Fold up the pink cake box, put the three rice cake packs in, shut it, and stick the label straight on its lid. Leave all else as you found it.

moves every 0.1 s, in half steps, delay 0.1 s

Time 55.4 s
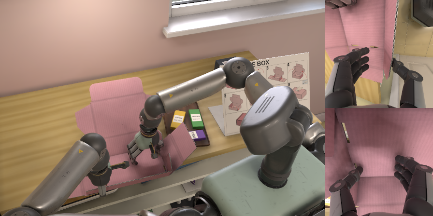C543 R490761469492599512408497461077t500452644i523545645m500546647r477546647e563661469 L453751429495594533520533408048t500534645i523469647m500469646r477469646e430671340

L532490566482498490500e515458604
L553492558488496487500t500494500
Rt500504501i500510504 L565494541497492482500t500488499
Rt500506501i500519504 L567498524506486478500t500484499
Rt500508501i500525504 L563504507509484478500t500482498
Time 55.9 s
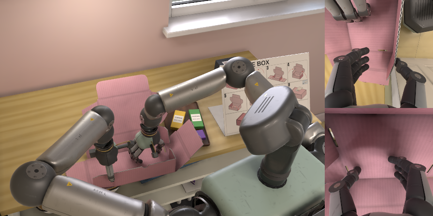C543 R491761469493599512408498461082t500447645i523528644m500546647r477546647e563661469 L460750442504598519525518405058t500544646i523469647m500469646r477469646e433663362

Rt500508500i500528503 L556514488509486478500t500482498
Rt500508500i500532503 L540516485506490484500t500485498
Rt500508500i500534502 L518510489502494491500t500490498
Ri500536501 L500500497501500499500
Rt500506500i500537500 L493494502499504504500t500498500
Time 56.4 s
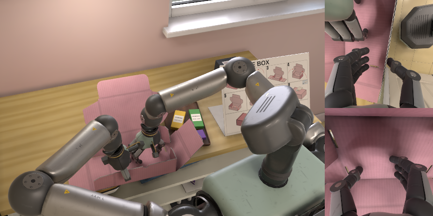C543 R491761469493599511408497461077t500452645i523533645m500546647r477546647e564661469 L473752441516595525537518409040t500526644i523469647m500469646r477469646e431668358

Rt500504500i500537499 L472486510495510517500t500500501
Rt500501500i500536498 L449478519493518529500t500501500e520458544
L429482520494514522500t500500499
Rt500495501i500514498 L417496509497502503500t500499499
Rt500493502i500485502 L409514497500492484500t500500499
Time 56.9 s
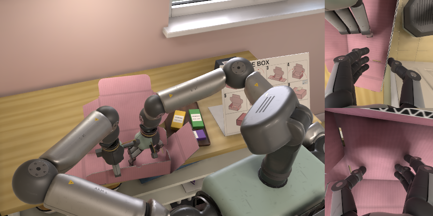C543 R490762469493599512408498461069t500460644i523569645m500546647r477546647e562661468 L462749444505598521525519405043t500530645i523469647m500469646r477469646e433663363

Rt500492502i500478503 L403526492504486471500t500499500
Rt500491502i500479503 L398524498504488474500t500499500
Rt500492501i500476502 L394514508503494487500e499510504
Rt500494501i500490502 L407504533t500499500
Rt500497500i500491502 L420498557
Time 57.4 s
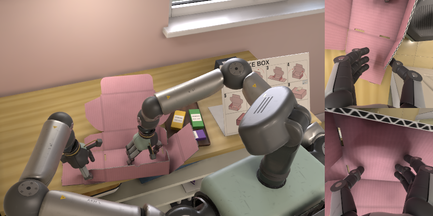C543 R489761468493599513408499461075t500454645i523563645m500547647r477546647e562661468 L435755444520595523536515408046t500532645i523469647m500469646r477469646e430670356

Ri500489502 L440510580t500500501
Rt500498500i500485502 L456524598t500501500
Rt500499501i500492502m500498500r500498500 L487526584500498500500
Rt500510501i500486503m500492500r500492500 L524516551t500501500
Rt500521498i500481503m500486499r500487499 L542500507e500494497
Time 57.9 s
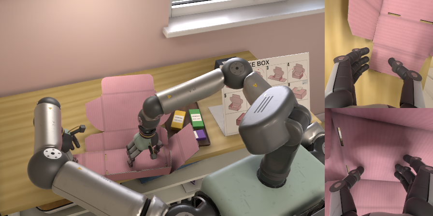C543 R489761468493599512408498461074t500455644i523563645m500546647r477546647e562661468 L420759464521595523536514408046t500532645i523469647m500469646r477469646e436672381

Rt500523497i500478503m500486499r500487499 L545486468
Rt500520497i500475502m500492499r500493499 L549478436500500503500
Rt500509500m500501500r500501500 L553474416497500503500
Rt500498502m500506501r500506501 L561474428498500506500
Rt500493502i500479502m500508501r500508501 L571482456495498512500
